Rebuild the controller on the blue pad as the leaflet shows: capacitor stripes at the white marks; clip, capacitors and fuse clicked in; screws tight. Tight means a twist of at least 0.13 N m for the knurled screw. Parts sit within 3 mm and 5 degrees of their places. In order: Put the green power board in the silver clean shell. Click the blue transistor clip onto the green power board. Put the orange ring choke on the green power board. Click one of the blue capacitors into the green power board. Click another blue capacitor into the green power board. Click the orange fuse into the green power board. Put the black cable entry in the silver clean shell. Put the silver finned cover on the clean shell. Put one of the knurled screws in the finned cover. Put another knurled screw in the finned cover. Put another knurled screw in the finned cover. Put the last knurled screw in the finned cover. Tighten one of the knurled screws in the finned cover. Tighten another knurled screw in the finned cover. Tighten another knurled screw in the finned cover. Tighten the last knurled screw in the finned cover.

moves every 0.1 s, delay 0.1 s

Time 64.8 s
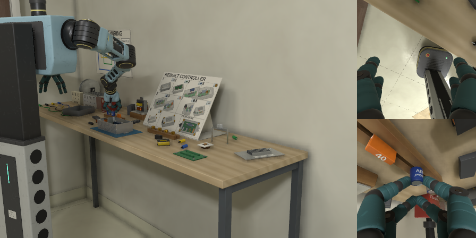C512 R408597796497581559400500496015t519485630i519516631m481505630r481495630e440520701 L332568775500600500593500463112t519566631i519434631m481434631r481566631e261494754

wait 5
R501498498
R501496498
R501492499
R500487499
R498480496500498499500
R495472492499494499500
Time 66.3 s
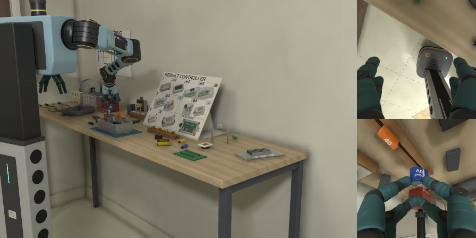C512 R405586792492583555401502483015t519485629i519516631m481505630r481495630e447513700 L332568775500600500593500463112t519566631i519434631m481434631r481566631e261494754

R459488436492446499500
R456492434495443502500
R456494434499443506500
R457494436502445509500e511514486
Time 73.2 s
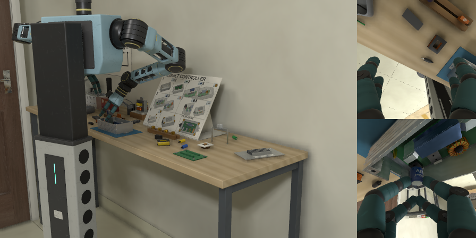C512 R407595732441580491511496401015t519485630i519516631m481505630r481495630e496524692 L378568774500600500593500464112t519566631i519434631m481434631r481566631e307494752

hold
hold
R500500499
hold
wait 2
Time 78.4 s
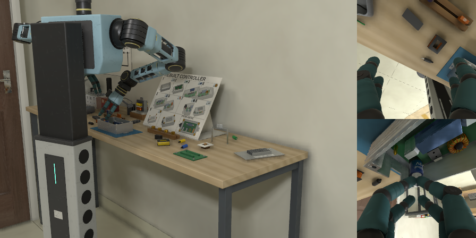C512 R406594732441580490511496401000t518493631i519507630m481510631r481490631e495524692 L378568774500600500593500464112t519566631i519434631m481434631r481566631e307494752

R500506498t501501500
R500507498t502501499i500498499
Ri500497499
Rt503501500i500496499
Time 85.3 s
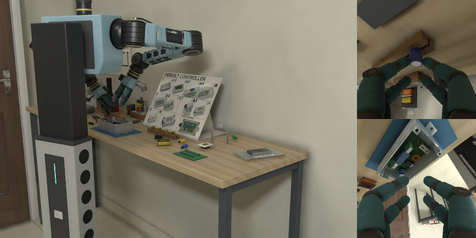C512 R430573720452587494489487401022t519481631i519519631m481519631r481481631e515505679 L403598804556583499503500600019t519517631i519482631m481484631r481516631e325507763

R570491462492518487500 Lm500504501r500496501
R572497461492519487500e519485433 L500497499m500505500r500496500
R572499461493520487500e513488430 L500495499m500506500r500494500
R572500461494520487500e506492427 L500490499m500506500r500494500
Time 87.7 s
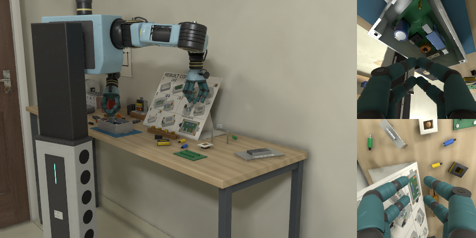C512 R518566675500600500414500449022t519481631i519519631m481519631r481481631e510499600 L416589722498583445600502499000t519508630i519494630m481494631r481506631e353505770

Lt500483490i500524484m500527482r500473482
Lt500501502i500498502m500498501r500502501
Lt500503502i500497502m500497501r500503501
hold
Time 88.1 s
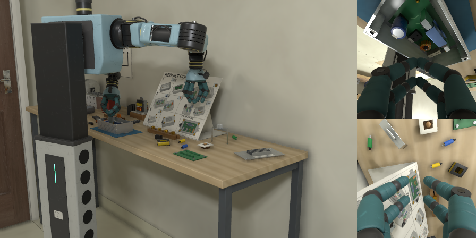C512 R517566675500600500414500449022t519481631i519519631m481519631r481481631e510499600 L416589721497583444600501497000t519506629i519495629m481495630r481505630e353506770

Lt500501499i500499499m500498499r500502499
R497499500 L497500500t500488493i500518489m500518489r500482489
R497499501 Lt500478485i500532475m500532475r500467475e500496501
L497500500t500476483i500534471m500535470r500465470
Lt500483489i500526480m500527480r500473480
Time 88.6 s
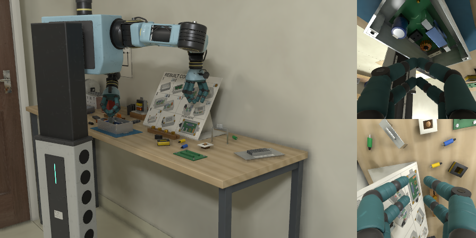C512 R517566675500600500414500449022t519481631i519519631m481519631r481481631e510499600 L415589721497583444600501498000t519506628i519496628m481495628r481505628e353506770

Lt500490494i500518488m500518488r500481488
Lt500496498i500509494m500509494r500490494
Lt500502501i500499500m500500499r500500499
Lt500504502i500496502m500496501r500504501
Li500496501
L499500500499500500500t500501500i500499500m500499500r500501500
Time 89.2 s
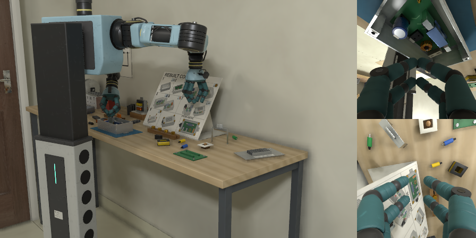C512 R517566675500600500414500449022t519481631i519519631m481519631r481481631e510499600 L415589721497583444600501497000t519509629i519493629m481492628r481507629e353505771

L498500501498498500500t500487493i500518489m500519489r500482489
L498500502495497501500t500476485i500533475m500533475r500467475
L497501502493495502500t500476483i500533471m500534471r500466471
L497504502491494502500t500483489i500525481m500526480r500474480
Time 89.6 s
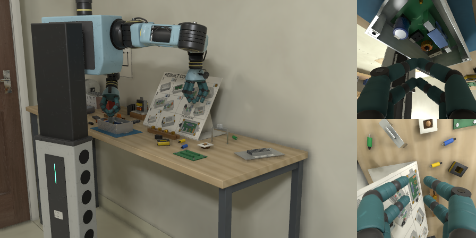C512 R517566675500600500414500449022t519481631i519519631m481519631r481481631e510499600 L415589722498581441600502500000t519506627i519497627m481495627r481505627e352506770

L498509502492494502500t500489494i500517489m500518488r500482488
L498512502494496501500t500496498i500509495m500510495r500490495
L498512501t500502501i500499500m500501500r500499500
L499509500t500505502i500494502m500495502r500505502
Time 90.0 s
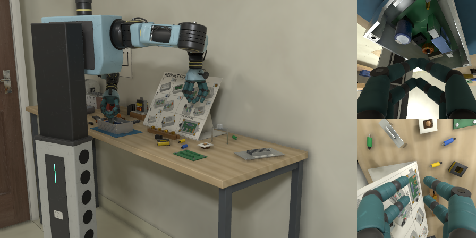C512 R517566675500600500414500449022t519481631i519519631m481519631r481481631e510499600 L415592722500576434600505505000t519507628i519496627m481495627r481506627e351509770

L499506499t500505502
Lt500502501i500497501m500498500r500502500
Lt500487493i500517490m500518489r500482489
Lt500476485i500532476m500533475r500467475
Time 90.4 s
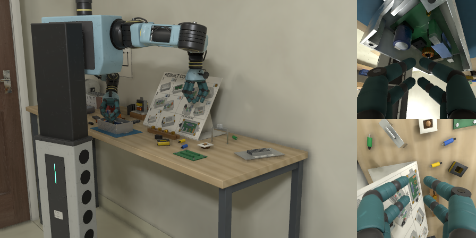C512 R517566675500600500414500449022t519481631i519519631m481519631r481481631e510499600 L415594722500575434600505505004t519511629i519492628m481491628r481509628e351511769

Lt500475483i500534472m500534471r500466471
Lt500481488i500527479m500528478r500471477
Lt500487493i500520487m500521486r500479485
Lt500493497i500511493m500513492r500487492
Lt500499500i500503499m500504498r500496498
Lt500506503i500493504m500494503r500505503
Li500493504
Li500494502r500504502
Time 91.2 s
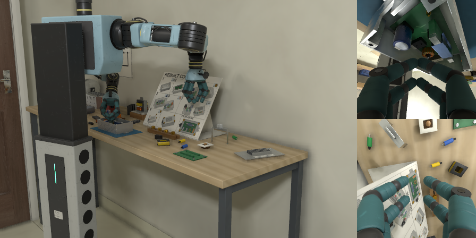C512 R517566675500600500414500449022t519481631i519519631m481519631r481481631e510499600 L415594722500575434600505505000t519510629i519494627m481493628r481508628e351511769

Lt500493497i500509495m500510495r500490495
Lt500480489i500527482m500527482r500473482
Lt500472482i500537469m500537469r500463469
Lt500480487i500528478m500530477r500470476
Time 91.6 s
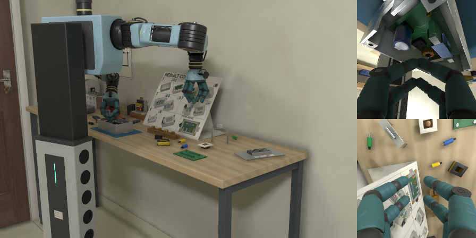C512 R517566675500600500414500449022t519481631i519519631m481519631r481481631e510499600 L415594722500575434600505505000t519507628i519496626m481495627r481505627e351511769

Lt500486492i500520486m500522485r500478484
Lt500492496i500511493m500514492r500486492
Lt500499500i500503499m500505498r500495498
Lt500505502i500493503m500495502r500504502
Lt500506502i500493503m500495502r500505502
Lt500504502
Lt500494498i500509496m500509496r500491496
Lt500480490i500527483m500527483r500473483
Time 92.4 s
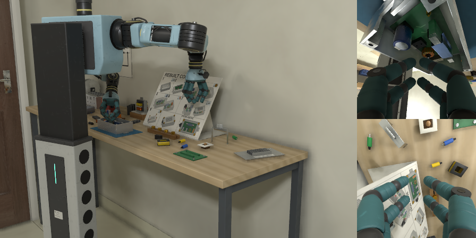C512 R517566675500600500414500449022t519481631i519519631m481519631r481481631e510499600 L415594722500575434600505505005t519512629i519491628m481491628r481509629e351511769

Lt500472482i500537470m500537470r500463469
Lt500479487i500528478m500530477r500470476
Lt500486492i500519487m500522485r500477485
Lt500492496i500511493m500514492r500485491
L499498500t500496498i500506496m500509495r500490494
L499494500t500505501i500495501m500498500r500502499
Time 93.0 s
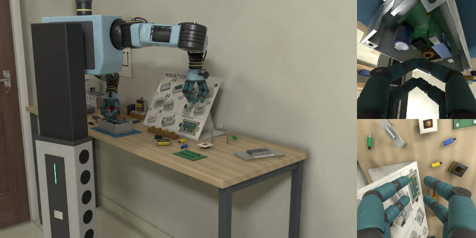C512 R517566675500600500414500449022t519481631i519519631m481519631r481481631e510499600 L415594722500575434600505505000t519508628i519497626m481495627r481506627e351511769

L498489501501499500500t500521504i500476505m500478504r500521504
L495482506502496501500t500530503i500465505m500466504r500533504
L492476515504492502500i500470504m500470503r500529503
L486475531507484504500t500512500i500483501m500483501r500517501
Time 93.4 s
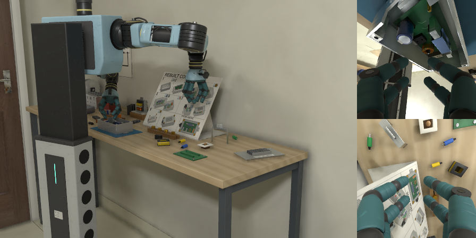C512 R517566675500600500414500449022t519481631i519519631m481519631r481481631e510499600 L414590724501576435600505508041t519530631i519474631m481473631r481527631e350509770

L481478546510476506500t500502500i500495500m500495500r500505500
L478484559511468507500
L479489567512464506500t500498500i500501500m500501500r500499500
L482494572511461505500t500498500i500502500m500502500r500498500e460485486
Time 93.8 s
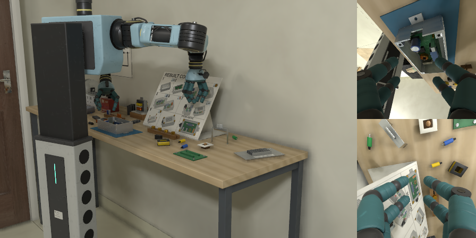C512 R517566675500600500414500449022t519481631i519519631m481519631r481481631e510499600 L409583740513583446593509537056t519536631i519464631m481463631r481536631e337501768

L484497574510460503500t500498500e467490486
L485499575508459501500i500502500m500502500r500498500e473494487
R499500499 L487499576506459499500t500499500m500502500r500498500e477497488
L489499577505458496500t500499500e484500491
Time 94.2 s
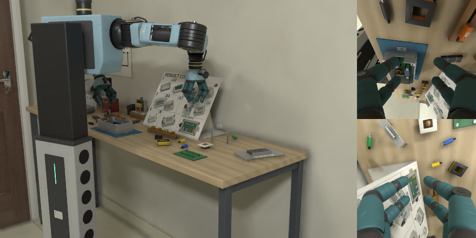C512 R517566675500600500414500449022t519481631i519519631m481519631r481481631e511499600 L405582765531589466566505575053t519534631i519466631m481465631r481535631e324497764

L491500577503458494500t500499500i500501500
L493501574502460493500m500501500
L495503568501463492500t500499500i500501500m500501500r500499500
L497507555501471492500i500501500
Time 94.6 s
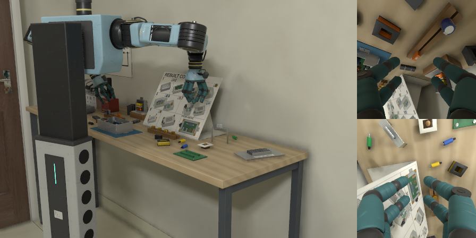C512 R517566675500600500414500449022t519481631i519519631m481519631r481481631e510499600 L403582787546587484531501595051t519534631i519466631m481466631r481534631e320498761

L498511540500479493500
L499511523500487496500
L499510511
L500506503
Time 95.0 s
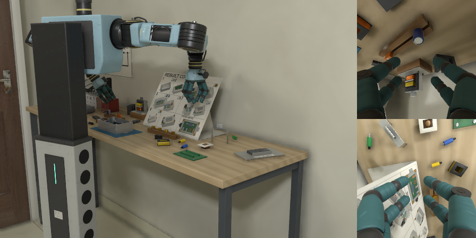C512 R517566675500600500414500449022t519481631i519519631m481519631r481481631e510499600 L403585803555583498503501600050t519533631i519467631m481467631r481533631e321500762

hold
hold
hold
hold
hold
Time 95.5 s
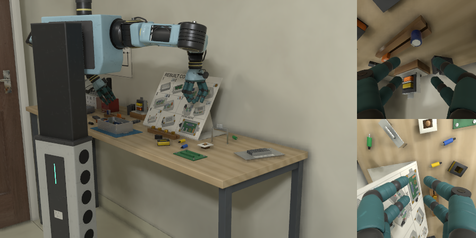C512 R517566675500600500414500449022t519481631i519519631m481519631r481481631e510499600 L403586804556583499501500600050t519533631i519467631m481467631r481533631e322501762

hold
L500499499
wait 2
L500502499t500495500i500505500m500505500r500495500
L500506499
L500511498t500495500i500505500m500505500r500495500
L500516499t500495500i500505500m500505500r500494500
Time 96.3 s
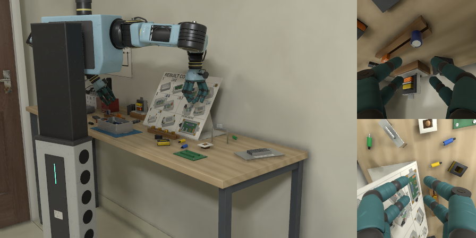C512 R517566675500600500414500449022t519481631i519519631m481519631r481481631e510499600 L403587804556583499501500600044t519530631i519470631m481470631r481530631e322501762

L499519499t500496499i500505499m500506499r500494499
L499519499501500499500t500487496i500519494m500520494r500480494
L499517499t500495499i500507499m500507499r500493499
L499514499t500502501i500498501m500498501r500503501
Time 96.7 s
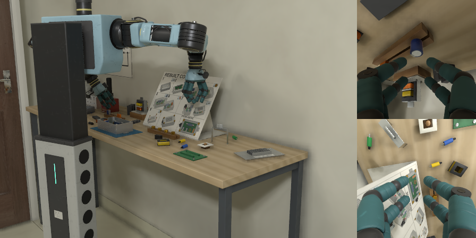C512 R517566675500600500414500449022t519481631i519519631m481519631r481481631e510499600 L403594803556583499502500600023t519520629i519481629m481482629r481518629e324504763

L499510499t500506502
L499507499
hold
Lr500501500
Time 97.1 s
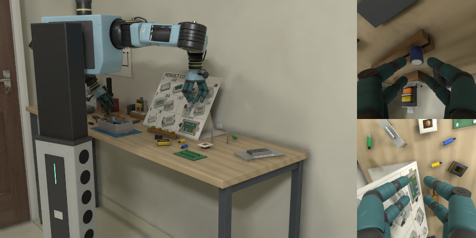C512 R517566675500600500414500449022t519481631i519519631m481519631r481481631e510499600 L403597803556583500502499600032t519524631i519476631m481477631r481524631e325506763

Lm500499500
hold
L500500499
hold
Lt500495500i500504500m500505500r500495500
L499500499
Lt500495500i500505500m500505500r500495500
Lt500495500i500504500m500505500r500495500
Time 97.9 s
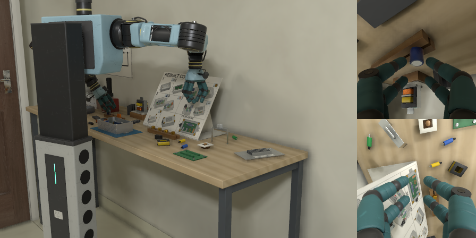C512 R517566675500600500414500449022t519481631i519519631m481519631r481481631e510499600 L403598803556583500502499600027t519521631i519478631m481479631r481521631e325507763

Lt500495500i500504500m500505500r500495500
Lt500495500i500504500m500505500r500495500
Lt500501500i500499500m500505500r500495500
Lt500501500m500505500r500495500
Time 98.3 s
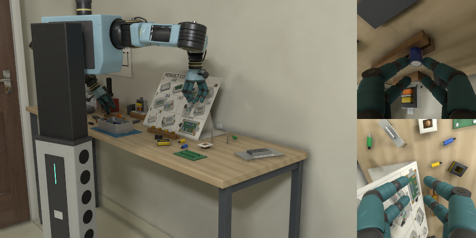C512 R517566675500600500414500449022t519481631i519519631m481519631r481481631e510499600 L403598803556583500502499600019t519516631i519481631m481484631r481516631e325507763

Lm500505500r500495500
Lm500505500r500495500
Lm500505500r500495500
Lm500505500r500495500
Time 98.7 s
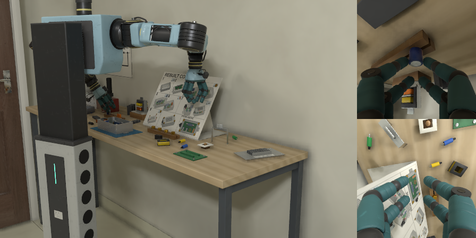C512 R517566675500600500414500449022t519481631i519519631m481519631r481481631e510499600 L403598803556583500501499600021t519517631i519480631m481489631r481511631e325507763

Lm500505500r500495500
Lt500487495i500518493m500516491r500484491
Lt500495500i500505500m500503500r500497500
Lt500496498i500506498m500508496r500492496
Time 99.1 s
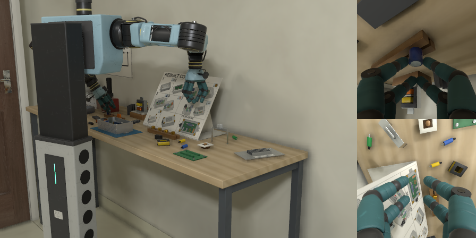C512 R517566675500600500414500449022t519481631i519519631m481519631r481481631e510499600 L403598803556583500502499600018t519516631i519482631m481494631r481506631e325507763

Lt500485493i500524489m500524485r500476485
L500498499t500474485i500539475m500538470r500462470
L500496499t500472483i500543470m500541464r500459464
L499491499
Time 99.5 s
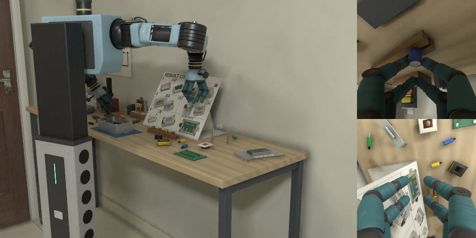C512 R517566675500600500414500449022t519481631i519519631m481519631r481481631e510499600 L403598803556583500502499600016t519514630i519482631m481495631r481505631e325507763

L499486499
L499479499t500474485
L500475499
L500475500
